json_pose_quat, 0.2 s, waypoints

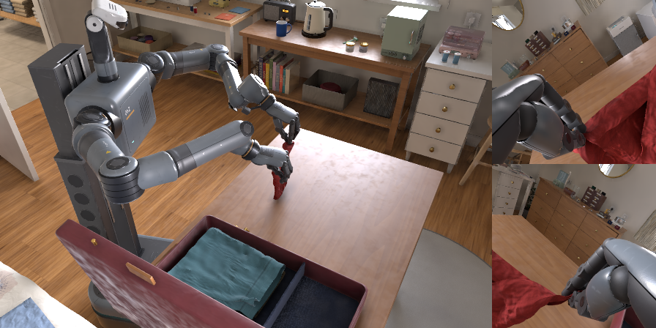R 624 -87 234, 24 19 -95, 97 3 25, 0, tips 12 46 121, 24 48 124, 6 53 128, -13 48 121. L 625 103 234, 22 -4 -97, -95 19 -22, 0, tips 16 -39 124, 24 -51 125, 6 -45 124, -13 -47 121. Base. Camera 727 -1081 1054, -17 77 -62, 98 20 -2
{"right": {"position": [0.624, -0.087, 0.234], "rotation": [0.023, 0.678, 0.718, 0.155], "gripper": 0.000, "thumb": [0.012, 0.046, 0.121], "index": [0.024, 0.048, 0.124], "middle": [0.006, 0.053, 0.128], "ring": [-0.013, 0.048, 0.121]}, "left": {"position": [0.625, 0.103, 0.234], "rotation": [0.074, -0.629, 0.769, -0.086], "gripper": 0.000, "thumb": [0.016, -0.039, 0.124], "index": [0.024, -0.051, 0.125], "middle": [0.006, -0.045, 0.124], "ring": [-0.013, -0.047, 0.121]}, "base": [0.000, 0.000, 0.000]}

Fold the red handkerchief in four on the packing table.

{"right": {"position": [0.622, -0.077, 0.264], "rotation": [0.018, 0.668, 0.727, 0.159], "thumb": [0.021, 0.073, 0.107], "index": [0.022, 0.029, 0.114], "middle": [0.006, 0.037, 0.119], "ring": [-0.012, 0.049, 0.121]}, "left": {"position": [0.623, 0.113, 0.264], "rotation": [0.080, -0.661, 0.741, -0.088], "thumb": [0.019, -0.059, 0.116], "index": [0.023, -0.037, 0.119], "middle": [0.006, -0.042, 0.122], "ring": [-0.012, -0.047, 0.121]}, "base": [0.000, 0.000, 0.001]}
